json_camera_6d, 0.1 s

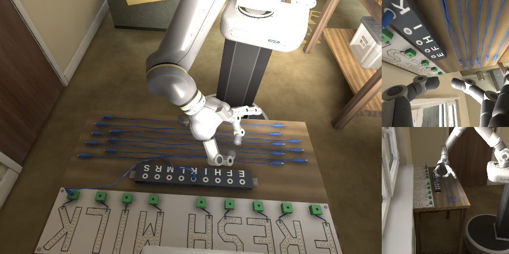R 123 61 599, 63 63 45, 45 -77 45, 23, tips 0 -24 158, 30 125 157, 0 22 160, -30 125 157. Base. Camera 645, 2 -58 -82
{"arm": {"position": [0.123, 0.061, 0.599], "rotation": [-0.630, 0.085, 0.772, 0.448, -0.772, 0.451], "gripper": 0.023, "thumb": [0.000, -0.024, 0.158], "index": [0.030, 0.125, 0.157], "middle": [0.000, 0.022, 0.160], "ring": [-0.030, 0.125, 0.157]}, "base": [0.000, 0.000, 0.000]}

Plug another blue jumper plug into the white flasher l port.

{"arm": {"position": [0.185, 0.063, 0.615], "rotation": [-0.689, 0.133, 0.712, 0.313, -0.832, 0.459], "gripper": 0.023, "thumb": [0.000, -0.024, 0.158], "index": [0.030, 0.125, 0.157], "middle": [0.000, 0.022, 0.160], "ring": [-0.030, 0.125, 0.156]}, "base": [0.000, 0.000, 0.000]}
